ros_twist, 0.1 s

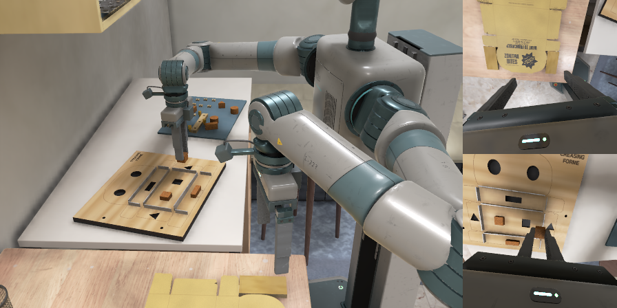R 499 -203 92, -1 0 -100, -44 -90 0, 26. L 355 365 207, 0 0 -100, 0 -100 0, 128. Base. Camera 516 980 761, -12 -86 -50, -99 16 -3

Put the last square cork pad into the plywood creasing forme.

right_twist: {linear: {x: 0.050, y: 0.099, z: -0.063}, angular: {x: 0.00, y: 0.00, z: 0.00}}
right_gripper: {position: 0.000}
left_twist: {linear: {x: 0.000, y: 0.000, z: 0.000}, angular: {x: 0.00, y: 0.00, z: 0.00}}
left_gripper: {position: 0.128}
cmd_vel: {linear: {x: 0.000, y: 0.000}, angular: {z: 0.00}}
